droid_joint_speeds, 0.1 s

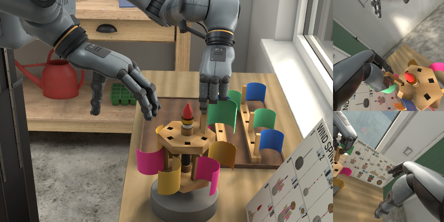R joints 53 124 -58 134 -108 30 -131, 466 -294 379, 22 1 -98, 97 6 22, 96, tips 17 -13 122, 29 106 123, 6 107 125, -18 107 121. L joints 48 27 -43 99 65 -71 -15, 561 -62 290, 1 -6 -100, -25 97 -6, 0, tips 17 -35 123, 24 -56 124, 6 -45 64, -14 -43 56. Torso joints 780. Base. Camera 828 -1047 812, -31 83 -47, 93 36 2

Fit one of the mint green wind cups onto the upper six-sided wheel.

[0.00, -0.03, 0.01, -0.02, -0.01, 0.03, 0.01, 0.00, 0.000, 0.000, 0.000, 0.000, 0.000, 0.000, 0.000, 0.000, 0.000, 0.000, 0.000, 0.000, -0.01, -0.03, 0.02, -0.19, 0.29, 0.06, -0.54, 1.00, 0.000, 0.000, 0.000, 0.000, 0.000, 0.000, 0.000, 0.000, 0.000, 0.000, 0.000, 0.000, 0.000, 0.000, 0.000, 0.00]
